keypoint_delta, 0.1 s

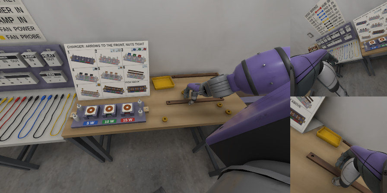R 234 457 380, -1 100 0, -10 0 100, 33, tips 15 23 124, 23 71 125, 6 71 125, -10 40 66. L -389 124 -134, 0 100 0, 53 0 -85, 96, tips 15 12 123, 21 -106 124, 4 -106 125, -13 -107 122. Base. Head -32 49. Camera 501, 0 75 66, 100 0 0

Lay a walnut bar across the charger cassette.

R528503511501500496500499505t500500500i500500500m500500500r500500500 L500500500 B500500500 E501499
